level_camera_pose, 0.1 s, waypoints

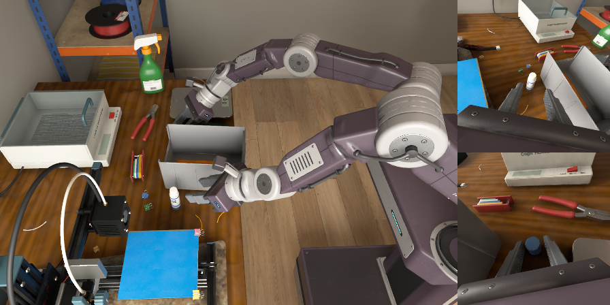R -170 831 829, -65 71 -27, -38 0 93, 42. L -71 713 510, -63 66 40, 54 0 84, 44. Camera 849, 0 75 67, 100 -1 0
R458708457435571473462500593042 L482678378437566540554500584044

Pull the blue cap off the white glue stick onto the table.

R459706457435571473462500592042 L482678378437566541555500584044
